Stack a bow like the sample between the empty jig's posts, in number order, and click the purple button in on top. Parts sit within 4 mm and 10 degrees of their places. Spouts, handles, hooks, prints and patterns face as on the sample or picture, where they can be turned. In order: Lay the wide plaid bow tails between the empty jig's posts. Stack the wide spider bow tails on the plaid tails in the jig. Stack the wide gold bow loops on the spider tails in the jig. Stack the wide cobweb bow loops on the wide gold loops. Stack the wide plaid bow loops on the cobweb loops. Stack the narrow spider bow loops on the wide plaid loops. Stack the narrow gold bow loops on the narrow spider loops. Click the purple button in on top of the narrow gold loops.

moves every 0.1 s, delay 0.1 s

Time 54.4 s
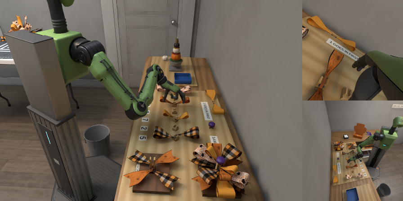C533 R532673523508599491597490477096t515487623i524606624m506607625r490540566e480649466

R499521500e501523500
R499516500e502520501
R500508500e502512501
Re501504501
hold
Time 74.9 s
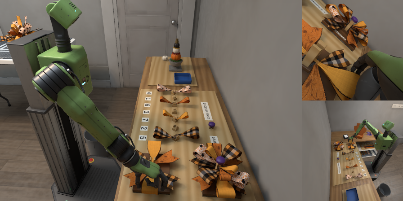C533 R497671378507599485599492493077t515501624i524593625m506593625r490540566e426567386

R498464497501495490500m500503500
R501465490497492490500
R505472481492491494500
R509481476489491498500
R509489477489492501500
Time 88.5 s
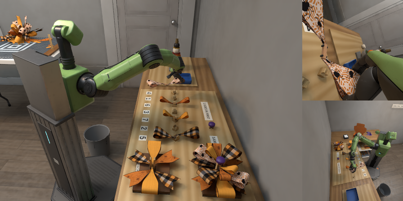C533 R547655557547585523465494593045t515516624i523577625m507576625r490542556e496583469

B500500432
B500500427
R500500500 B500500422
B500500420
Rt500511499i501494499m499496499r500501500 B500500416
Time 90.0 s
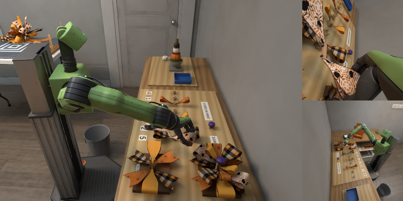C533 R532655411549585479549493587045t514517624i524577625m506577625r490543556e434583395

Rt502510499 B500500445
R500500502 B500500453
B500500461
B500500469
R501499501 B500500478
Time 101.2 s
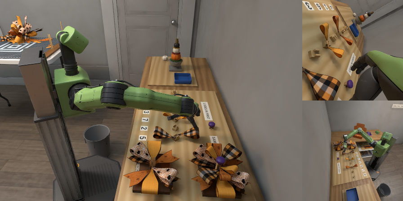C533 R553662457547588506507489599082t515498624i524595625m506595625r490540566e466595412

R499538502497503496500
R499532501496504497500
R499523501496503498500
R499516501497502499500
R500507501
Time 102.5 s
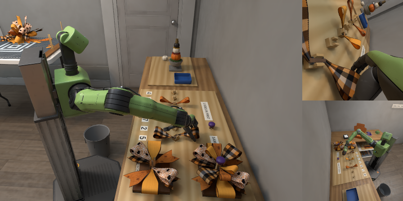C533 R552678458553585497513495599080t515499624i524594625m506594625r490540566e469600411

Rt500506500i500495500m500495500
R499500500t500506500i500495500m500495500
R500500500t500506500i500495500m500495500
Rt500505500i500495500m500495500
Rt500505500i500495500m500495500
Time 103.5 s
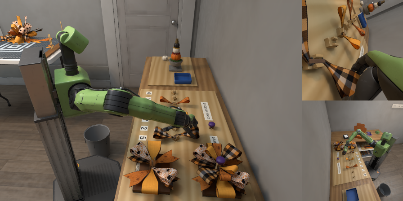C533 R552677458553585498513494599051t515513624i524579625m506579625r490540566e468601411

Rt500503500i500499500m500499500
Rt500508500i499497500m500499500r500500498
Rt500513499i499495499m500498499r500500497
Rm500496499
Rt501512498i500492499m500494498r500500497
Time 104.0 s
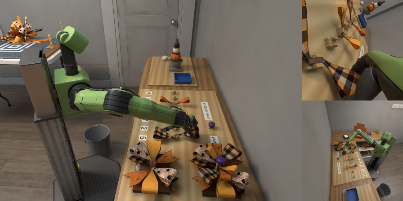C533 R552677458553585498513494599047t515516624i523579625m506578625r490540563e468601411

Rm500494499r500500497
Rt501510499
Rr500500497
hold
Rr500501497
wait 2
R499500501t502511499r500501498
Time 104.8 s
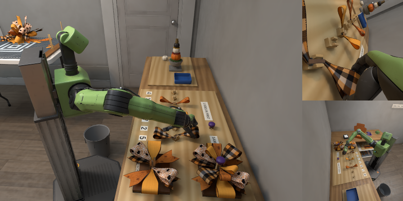C533 R552678458553585498513494599046t515516624i524578625m507577625r490542557e468601411

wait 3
R500493501500498501500
R501484501501497502500
R502472502502496502500
R501466502503495503500
R496468500501491503500
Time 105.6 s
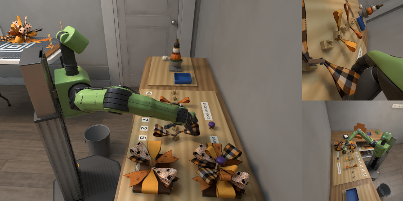C533 R553670459551586502508493599046t516516624i524578625m507577625r490542556e467597412

R491474499499486502500
R488483497498483501500
R486489496498482501500
R485493495498482500500
R486495495498482500500
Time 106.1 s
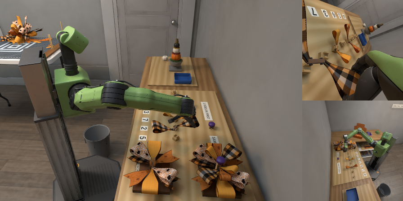C533 R547660458546588514482494598046t516516624i524578625m507577625r490542556e466594413

R486495495499482499500
R485495495499482499500
R485495495500482499500
R484495495500482499500
R485495495501482499500
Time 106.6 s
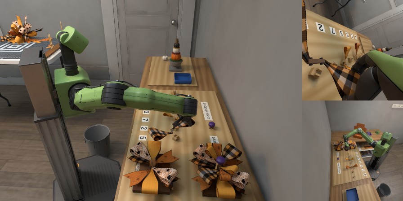C533 R540657456542587527452496588046t516516624i524578625m507577625r490542556e467595413

R485494495501483499500
R487494495501485499500
R488495495501486499500
R490496496502488499500
R492497497502491499500
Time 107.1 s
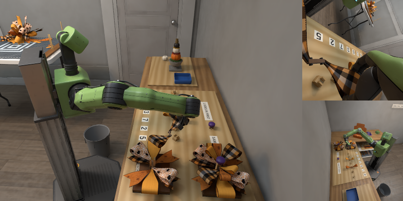C533 R532654454535585540429496571046t516516624i524578625m507577625r490542556e467595414

R495498498501495500500
hold
hold
hold
hold
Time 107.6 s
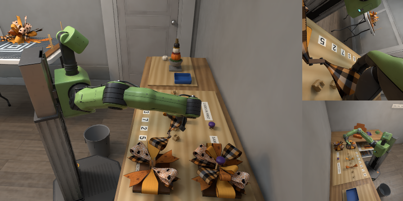C533 R531653454532584543425495566046t516516624i524578625m507577625r490542556e467595414

B500500499
R500500501 B500500490
B500500473
R500500499 B500500453
B500500441
B500500438
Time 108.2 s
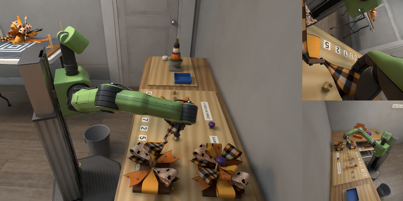C533 R525654437537584539433495574046t516516624i524578625m507577625r490542556e457595405

R500499500 B500500443
B500500456
B500500474
hold
R501501503
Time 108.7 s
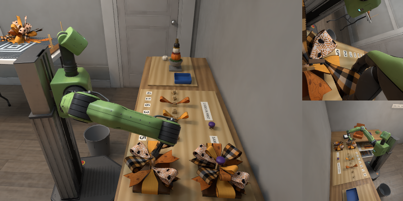C533 R515653419542584534443495582046t516516624i524578625m507577625r490542556e444595396

hold
hold
R500499499
hold
hold
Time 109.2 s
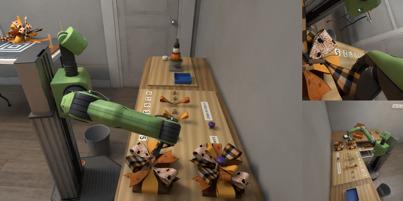C533 R515653420542584534443496582046t516516624i524578625m507577625r490542556e444595396

hold
R501503500498500501500
R502506500497500503500
R502508501497500503500
R501508501498500502500
R500505500
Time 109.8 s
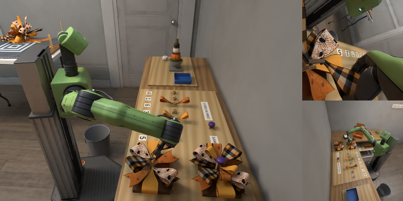C533 R516657419539587531443496582046t516516624i524578625m507577625r490542556e447595398

R500502500
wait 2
R500501501
R500502502
R499503502
R499504501
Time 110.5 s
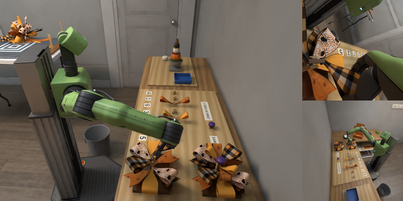C533 R516658420539587530443497582046t516516624i524578625m507577625r490542556e447595398

R500505500
R500505500
R500505500
R500505500
hold
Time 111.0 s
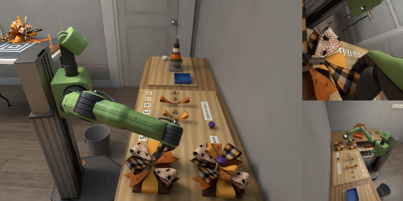C533 R516660420539587530443496582046t516516624i524578625m507577625r490542556e448596397

hold
hold
R500500500
R500505500e501505501
R500512500e501512501
R500517500e500518501
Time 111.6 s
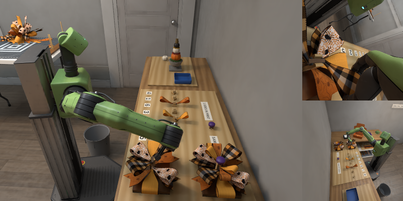C533 R516664420539587530443497582046t516516624i524578625m507576625r490542556e448598397

R500516500e500517500
R499509500e500510500
hold
hold
hold
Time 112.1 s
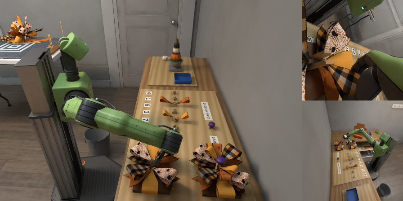C533 R516667420539587531443496582046t516516624i524578625m507576625r490542556e448603397

hold
Rt501507499i500496500m499497499r500501500
R500500501t500501500i500499500m500499500r500501500
Rt500499500i500501500m500501500r500499500
Rt500497500i500503500m500503500r500499500
Rt500497500i500504500m500504500
Rt500494500i500506500m500507500r500500502
Rt500487500i500513500m500513500r500499505
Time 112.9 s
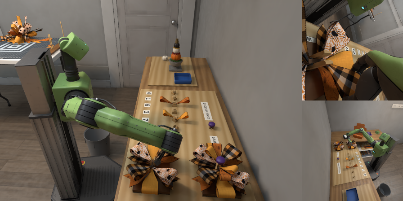C533 R516668420539587530443496582053t516513624i524582625m507580625r490542556e448603397

Rt500489500i500510500r500499505
Rt500493500r500499506
Rr500499505
Rr500499504
hold
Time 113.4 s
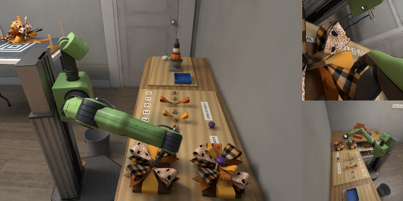C533 R516668420539587530443496582076t515501624i524593625m507592625r490540564e448603397

Ri500499500r500500501
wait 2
R500498500
R500493500e501493500
R500484500e501484500
R499476500e500477501
R499473501e500476501
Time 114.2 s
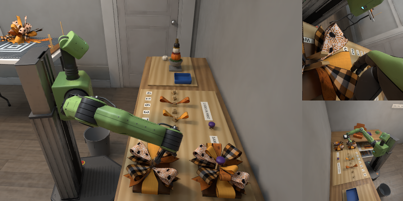C533 R516663420539587530443496582076t515501624i524592625m507592625r490540566e448597397

R500474500e500477501
R500479500e501479501
R500486500e502482500
hold
hold
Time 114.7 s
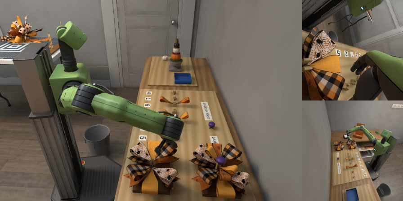C533 R516652420539587530443497582076t515501624i524592625m507592625r490540566e448587397

hold
hold
hold
B500500502
B500500510
B500500522
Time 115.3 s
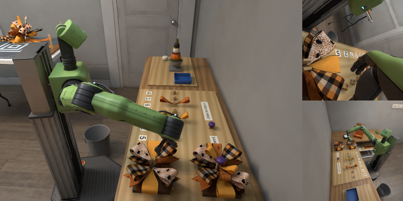C533 R516653420538587530443496582076t515501624i524592625m507592625r490540566e448588398

R500500501 B500500537
R500500502 B500500549
R500500502 B500500560
R500500502499499500500 B500500568
B500500575
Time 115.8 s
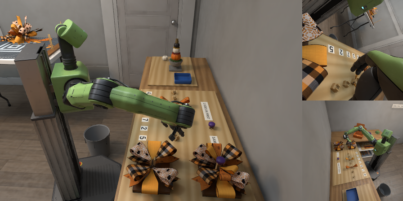C533 R528653446532587537429497570076t515501624i524592625m507592625r490540566e466588411

B500500579
B500500580
B500500580
B500500577
B500500571
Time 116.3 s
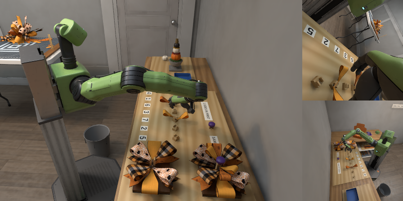C533 R537653485521587544413497549076t515501624i524592625m507592625r490540566e488587438

B500500563
B500500553
B500500541
R500499499 B500500528
B500500515
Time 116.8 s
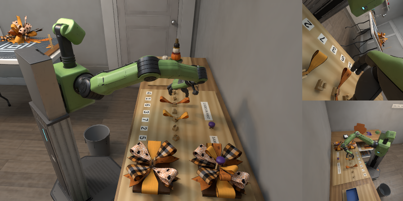C533 R537653516512587547405497531076t515501624i524592625m507592625r490540566e497587458

R500500498501501500500
hold
R500500499500500500500
hold
hold
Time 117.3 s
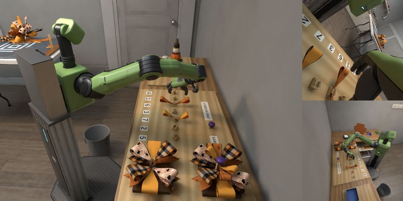C533 R537653517512587547405497530076t515501624i524592625m507592625r490540566e497588458

R502500503499504500500t500506500i500494500m500495500
R504501505498508500500
R505501508497512500500t499506500i500494500m500495500
R507501510497515500500t499505500i500495500m500495500
R507501511497517501500t500502500i500498500m500499500
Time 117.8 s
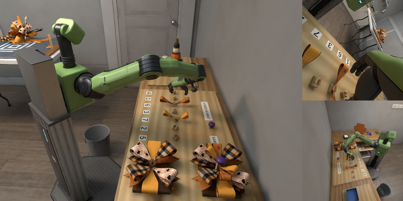C533 R540653520518589542410498544063t515507624i524585625m506586625r490540566e497587458

R508501511498518501500t500507500i500497500m500497500r500500499
R508501511498519502500t500502500m500499500r500500501
R509501511499519502500t500506500i500496500m500496500r500500499
R508501512500519502500t500499500i500501500m500498500r500500501
R508500512500518502500i500501500m500499500
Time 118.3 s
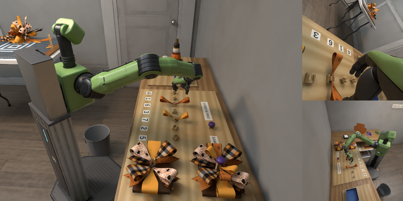C533 R544654525527591532428497569054t515513624i524581625m506583625r490540565e496586457

R508500511501518502500
R508500511502518502500
R508501511503519502500
R508501510503518502500
R508502510503518502500
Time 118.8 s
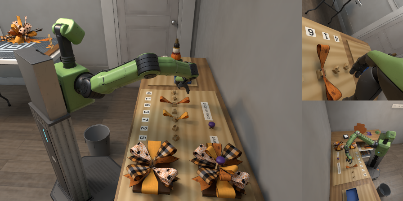C533 R549654531533591524457492590056t515511624i524582625m506583625r490540566e495585456

R508503510504518501500
R507505510505518500500
R507508509505518499500
R505516507504516498500
R502525505502514495500
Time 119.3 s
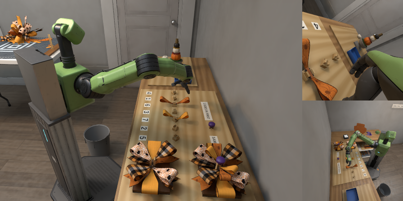C533 R553657535539590519485485598056t515511624i524582625m506583625r490540566e495586455

R500531503499512494500
R499532501496510493500
R499529500494507495500
R498526501493506497500
R499520501494504499500
